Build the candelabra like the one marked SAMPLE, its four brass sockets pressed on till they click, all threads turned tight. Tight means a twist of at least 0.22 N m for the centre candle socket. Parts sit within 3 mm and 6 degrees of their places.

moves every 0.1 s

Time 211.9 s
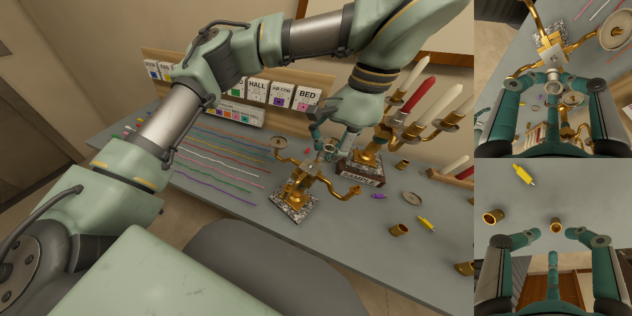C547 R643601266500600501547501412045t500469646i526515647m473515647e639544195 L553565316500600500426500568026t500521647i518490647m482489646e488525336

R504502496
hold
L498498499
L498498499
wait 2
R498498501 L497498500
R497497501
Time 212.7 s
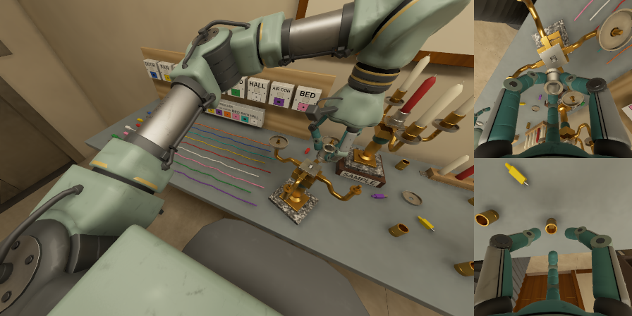C547 R644602265500600500547500412045t500469646i526515647m473515647e639545194 L553565316500600500426500568026t500521647i518490647m482489646e488524336

L497498500
hold
hold
hold
L496499499t501485493i482511490m517511490
L492500498t501478488i473516482m526516482
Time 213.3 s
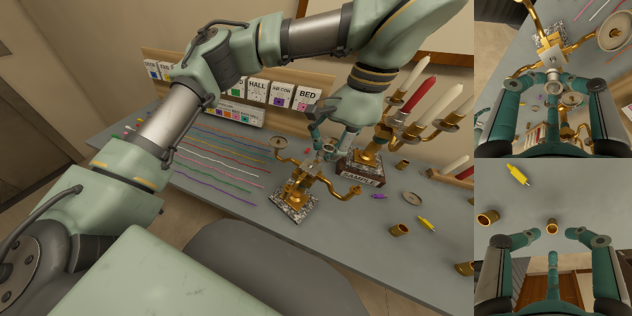C547 R644602265500600500547500412045t500469646i526515647m473515647e639545194 L553565316500600500426500568025t500521647i517490646m482490646e488524336

L487501496t501477488i472516481m527516482
L483502495t501477488m527515482
L483502495t501478488
L485503496t501478488i474517481
L490504497
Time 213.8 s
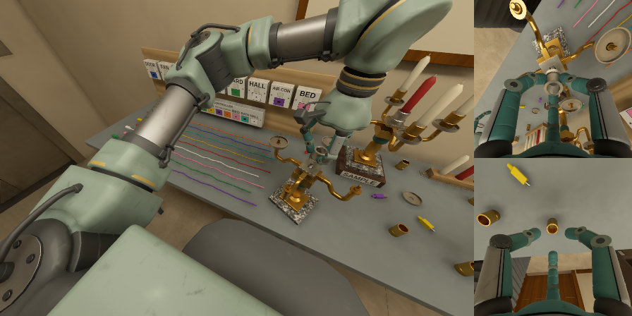C547 R644602265500600500547500412045t500469646i526515647m473515647e639545194 L548567315500600500426500568024t500520646i516490646m482490645e484526338

L494505498
L497506499
L498506499
L499505499
L499504499
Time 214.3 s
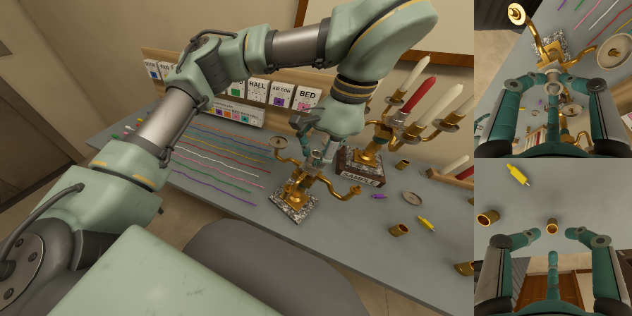C547 R644602265500600501547500412045t500469646i526515647m473515647e639545194 L547569315500600500426500568024t500520646i516490646m482490646e483528339

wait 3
Lt501474485i470520476m532517477
Lt501466477i461525463m541522464
Lt501465476i460525461m542522462
L499500500t501465476i460525460e501505501
L498501500500504500500t501465476e501505501
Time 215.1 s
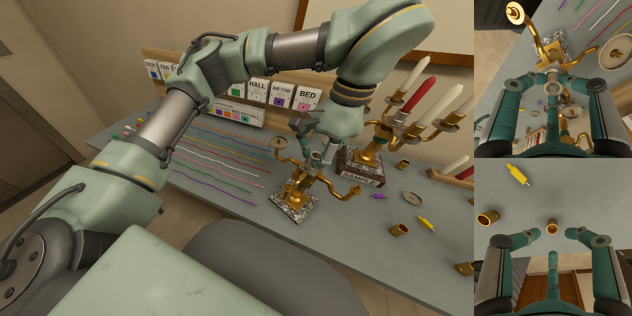C547 R644602265500600500547500412045t500469646i526515647m473515647e639545195 L547570315500600500426500568023t500519645i516490646m483490645e483529339

L499501500500523500500e500501500
L499501500500545500500
L499501500500563500500
L499500500500572500500t501465476i459526459m541523461
L499501500500575500500
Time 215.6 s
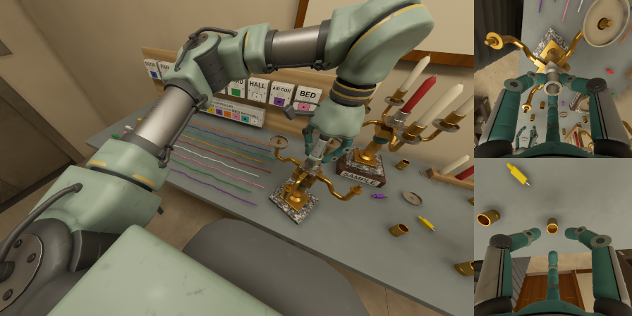C547 R644601265500600500547500412045t500469646i526515647m473515647e639545195 L547570315500600500474500597023t500519645i516490646m483490645e483526339

L499500499500576500500
L499500499500577500500
L499500499500577500500
L499500499500577500500e498492498
L498500499500576500500
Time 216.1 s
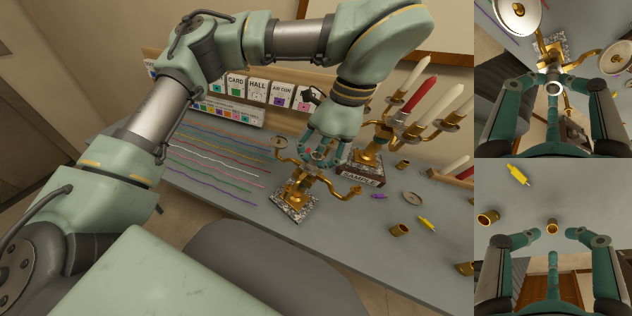C547 R644601265500600500547500412045t500469646i526515647m473515647e639545195 L547570315500600500570500572023t500519645i516490646m483490645e481520337

L498500499500576500500
L498500499500576500500
L498500499500576500500
L498500499500576500500
L498500499500576500500
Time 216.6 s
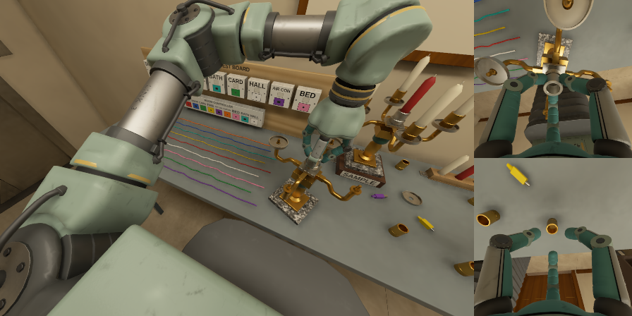C547 R644602265500600500547500412045t500469646i526515647m473515647e639545195 L547571315500600500597500477023t500519645i516490646m483490645e480517336

L498500499500576500500
L498500499500576501500
L498500499500576501500
L498500499500576501500e501497498
L497500499500576500500
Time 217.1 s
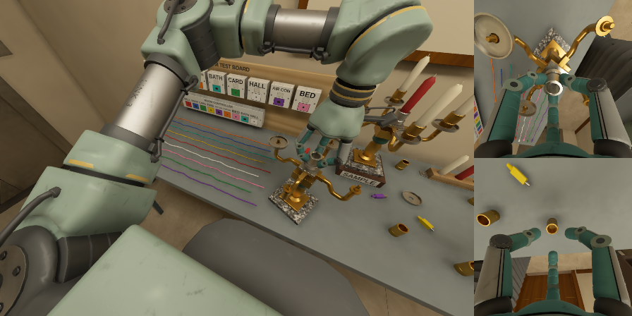C547 R644602265500600501547500412045t500469646i526515647m473515647e639545195 L547571315500600500530500404023t500519645i516490646m483490645e479513335

L497500499500576500500
L497500499500576500500
L498500500500576501500
L498500500500572501500
L498500500500553500500
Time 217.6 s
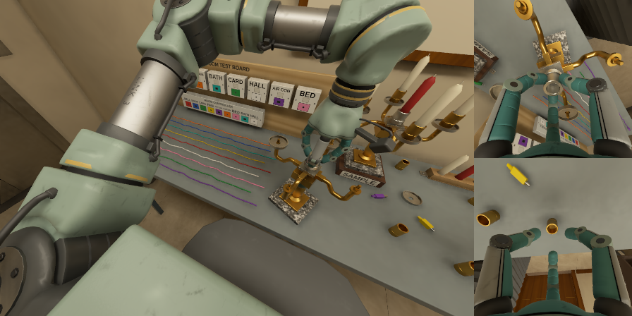C547 R644602265500600501547500412045t500469646i526515647m473515647e639545195 L547571315500600500433500425023t500519645i516490646m483490645e479511334

L498500500500531500500
hold
hold
hold
hold
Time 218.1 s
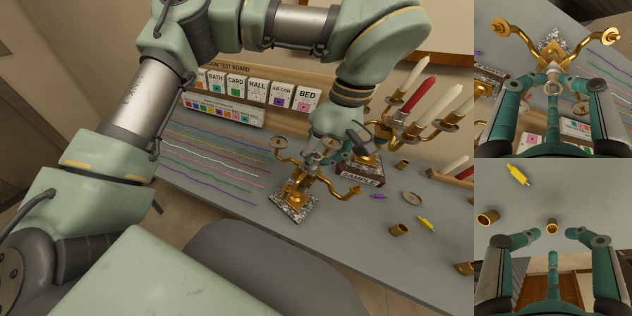C547 R644602265500600501547500412045t500469646i526515647m473515647e639545195 L547571315500600500416500446023t500519645i516490646m483490645e479511334

Lt501465476i459526458
Lt500480490i475516483m525513485
Lt500499500i499500500m501500500
Lt500501500i501500500m499499500
Lt500503500i502499500m498499500
Lt500503500i502499500m498499500
Lt500506500i505497500m496498500
Lt500506501i506497500m496498501
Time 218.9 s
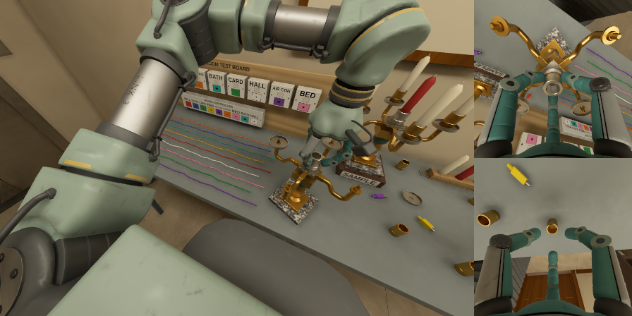C547 R644602265500600500547500412045t500469646i526515647m473515647e639545195 L547571315500600500416500446034t500525646i521487646m478488646e479511333

Lt500504501
Li502499500
Lm499499500
L498499499500488500500m499499500
L498499499500466500500
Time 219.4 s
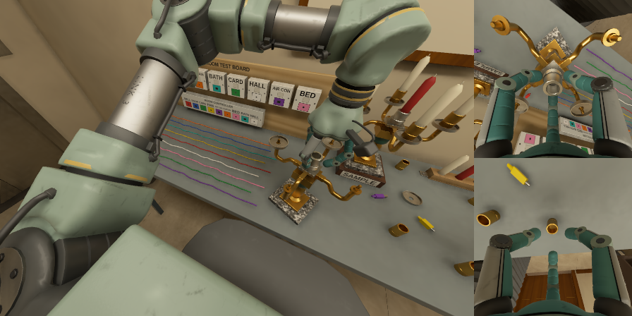C547 R644602265500600501547500412045t500469646i526515647m473515647e639545195 L547571315500600500419500441040t500528647i525486646m476486647e479511333

L498499499500446500500
L498499499500433499500
L499499500500428499500e503509504
L498499500500426500500
L498499500500426500500
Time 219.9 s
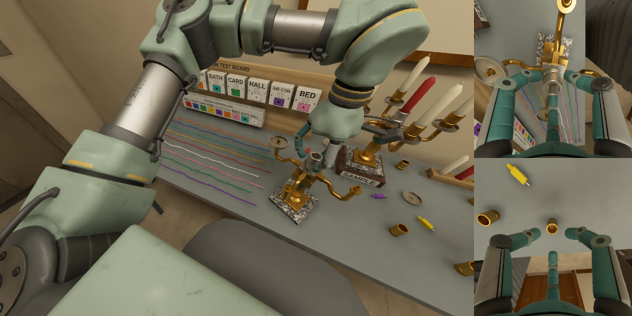C547 R644602265500600501547500412045t500469646i526515647m473515647e639545195 L547571315500600500496500400041t500528647i525486646m476486647e479513334

L499498499500426500500
L499499499500426500500
L499499499500426500500
L498499499500426500500
L498499499500425500500e503512504
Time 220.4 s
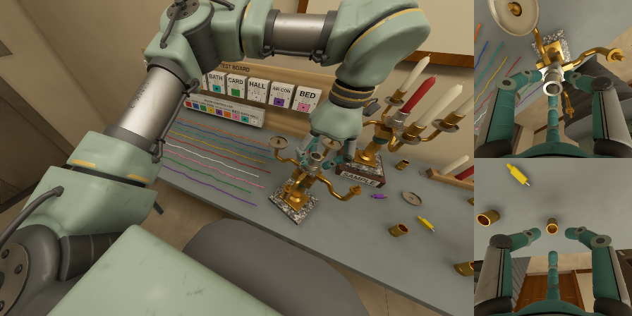C547 R644602265500600500547500412045t500469646i526515647m473515647e639545195 L547571315500600500583500443041t500528647i525486646m476486647e479515335

L498499500501425500500
L498499500500425500500
L499498500501426499500
L499499499500426499500
L499499499500426500500
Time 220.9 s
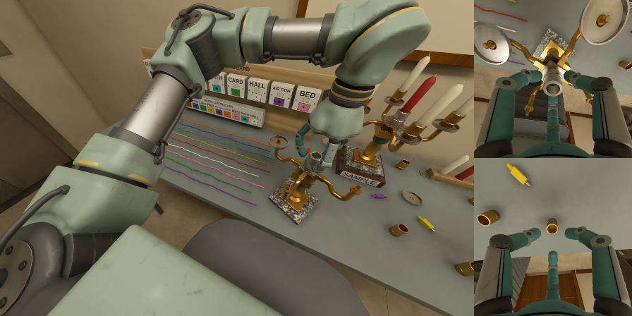C547 R644602265500600501547500412045t500469646i526515647m473515647e639545194 L547571315500600500592500540041t500528647i525486646m476486647e480519337

L498499499500426500500
L498499499500426500500e505513503
L498499499500426500500
L498499499500425500500
L499498499500425500500
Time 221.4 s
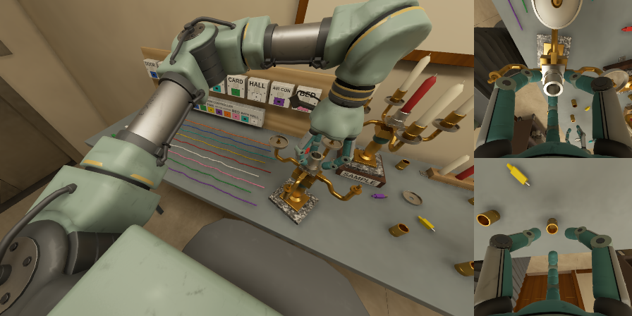C547 R644601265500600500547500412045t500469646i526515647m473515647e639545194 L547571315500600500514500599041t500528647i525486646m476486647e481523338

L499499499500425500500
L499499499500426500500e507517503
L498499500500426500500
L498499500500426500500
L498499500500426500500
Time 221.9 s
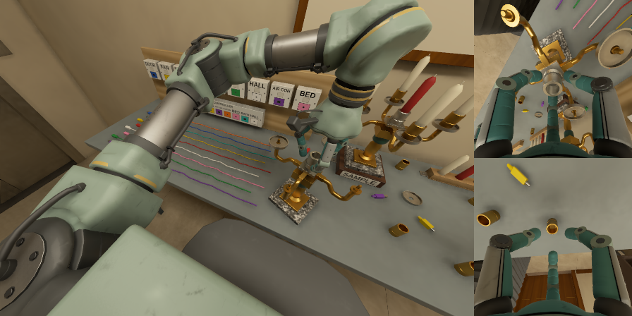C547 R644602265500600501547500412045t500469646i526515647m473515647e639545194 L547571315500600500423500564041t500528647i525486646m476486647e483529339

L499499499500426499500
L499499499500438500500
L498499499500459500500
L498499499
hold
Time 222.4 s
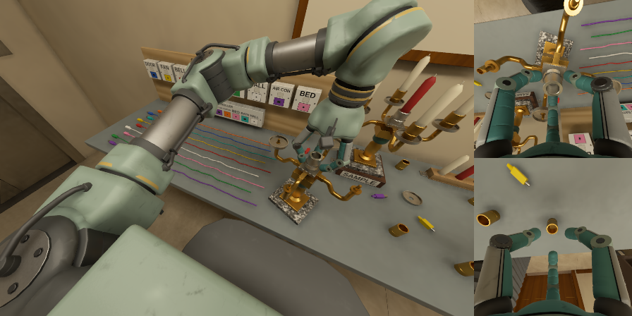C547 R644602265500600500547500412045t500469646i526515647m473515647e639545194 L547571315500600500400500504041t500528647i525486646m476486647e485534340

Lt500491500i493504500m507504500
Lt500495498i495503498m505503498
Lt500481492i478513489m522513489
Lt500495500i496502500m504502500
Lt500496499i495503498m506503498
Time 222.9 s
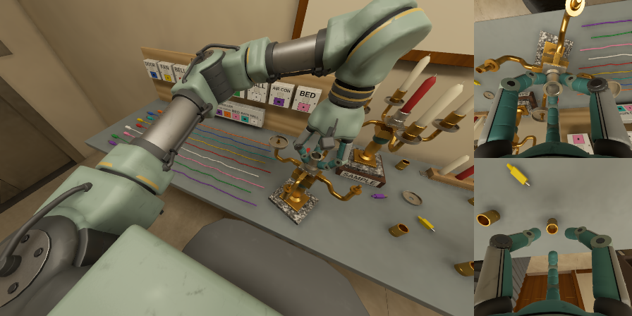C547 R644602265500600500547500412045t500469646i526515647m473515647e639545194 L547571315500600500400500504026t500521646i518490646m481489646e485534340

Lt500481490i476513485m524514485
Lt500467477i461522465m539523464
Lt500464473i458524458m542525457
L499498499500512500500i459524459
L499498499500534500500i459524460m541525459
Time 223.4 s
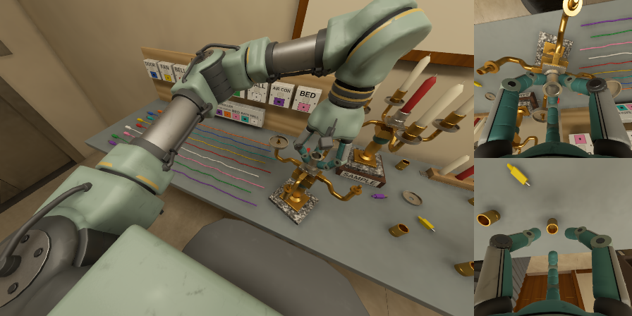C547 R644602265500600500547500412045t500469646i526515647m473515647e639545194 L547571315500600500400500509023t500518644i517490644m483490644e485534340

L499498499500555499500t500466475e497490499
L499498500500568499500m542524459
L499498499500574499500
L499498499501575500500
L499498499500576500500
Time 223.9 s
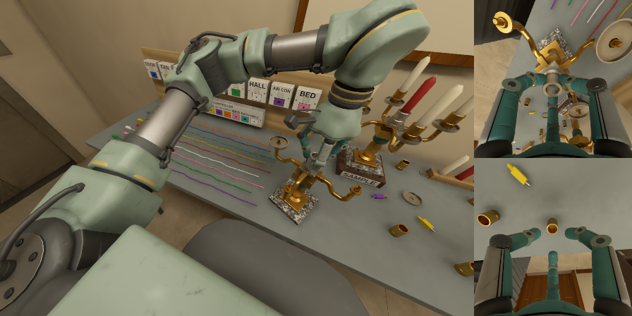C547 R644602265500600500547500412045t500469646i526515647m473515647e639545194 L547571315500600500447500585022t500518644i517490644m483490645e483529339

L499498499500576500500
L499498499500576500500e497488497
L499497499500576500500
L498497499500576500500
L498497498500576500500
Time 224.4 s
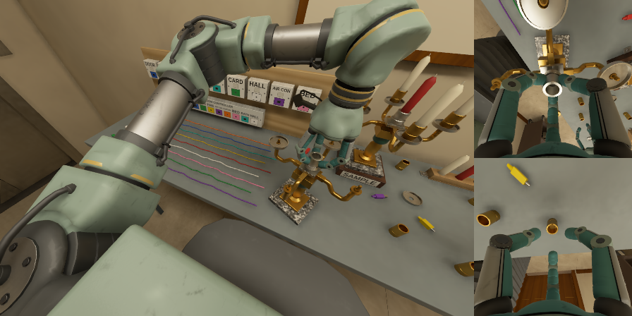C547 R644602265500600500547500412045t500469646i526515647m473515647e639545194 L547571315500600500546500589022t500518644i517490644m483490645e481523338

L498498498500576500500
L498497498500576500500
L498497499500576500500
L498497499500576500500
L497497499500576500500e499495498
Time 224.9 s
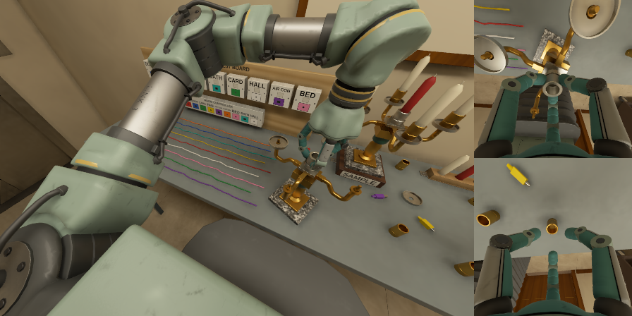C547 R644602265500600500547500412045t500469646i526515647m473515647e639545194 L547571315500600500600500506022t500518644i517490644m483490645e480517336

L497497499500576500500
L497497499500576500500
L497497499500576500500
L497497499500576500500
L497497500500576500500
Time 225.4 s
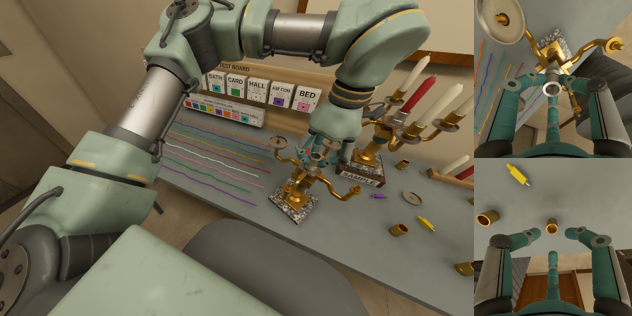C547 R644602265500600500547500412045t500469646i526515647m473515647e639545194 L547571314500600500556500417022t500518645i517490644m483490645e479515335

L497497500500576500500
L498497500500576500500
L498497500500576500500
L498497500500576500500
L498497500500576500500
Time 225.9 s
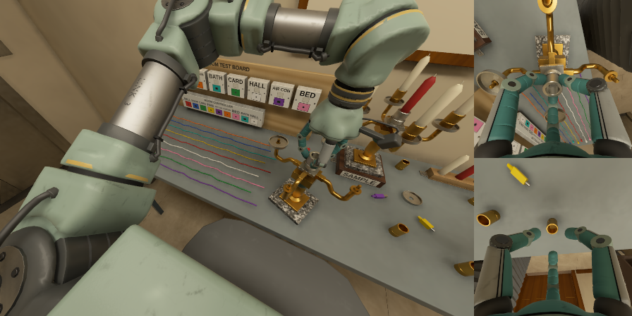C547 R644602265500600500547500412045t500469646i526515647m473515647e639545195 L547571314500600500457500410022t500518645i517490644m483490645e479512334

L498497500500576500500
L498497500500564500500
L498497500500542500500
hold
hold
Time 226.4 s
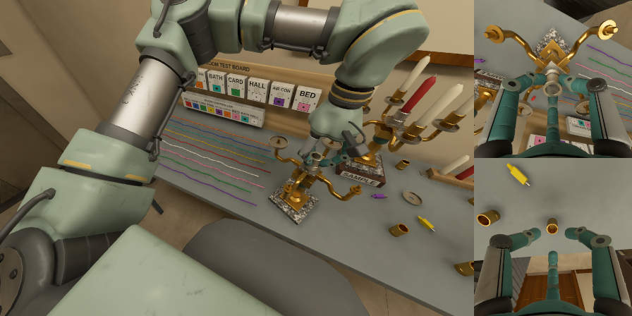C547 R644602265500600500547500412045t500469646i526515647m473515647e639545195 L547571315500600500410500456022t500518644i517490644m483490645e478510333

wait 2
Lt500473483i466520473m535519472
L499497500t500490495i487508493m514508493
Lt500501500i500500501m500500501
Lt500502500i501499500m498499500
Lt500502500i502498500m498498500
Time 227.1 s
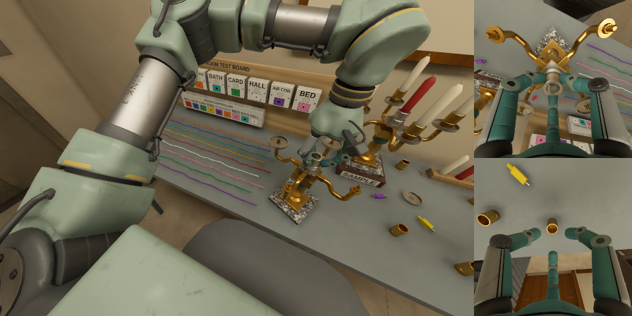C547 R644602265500600501547500412045t500469646i526515647m473515647e639545195 L547571315500600500410500457028t500522645i519489646m481489646e479510333

Lt500503499i502498499m497498499
Li502498499
hold
L498499499500497500500t500503501i503499501m498499501
L498499499500477499500t500503501i503499501m497499501
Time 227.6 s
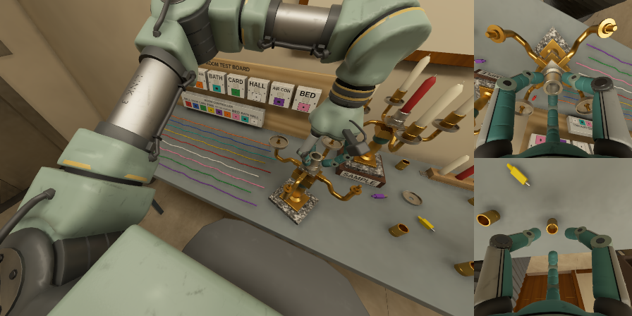C547 R644602265500600500547500412045t500469646i526515647m473515647e639545195 L547571315500600500411500455035t500525645i522487645m478487645e479510333

L498499499500455499500t500504502i503499502
L498499499500437499500i503499501m498499501e502507503
L498499499500429500500t500502501m498499501
L499499499500426500500
L499499500500425500500
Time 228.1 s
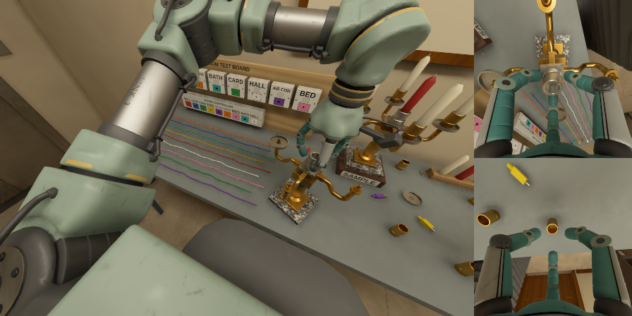C547 R644602265500600500547500412045t500469646i526515647m473515647e639545195 L547571315500600500475500403041t500529646i525486646m475486647e479512334

L499499500500424500500
L498499500500424500500e503509504
L498498499500424500500
L498499499500424500500
L498499499500424500500
